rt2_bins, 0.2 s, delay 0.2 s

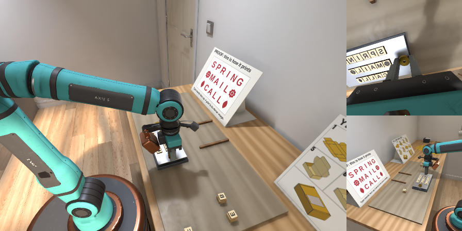R 449 -7 877, 0 -1 -100, 20 -98 1, 26. Camera 424 -503 1419, 6 81 -58, 100 -9 -2

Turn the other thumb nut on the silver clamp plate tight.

0 128 128 128 128 128 128 159
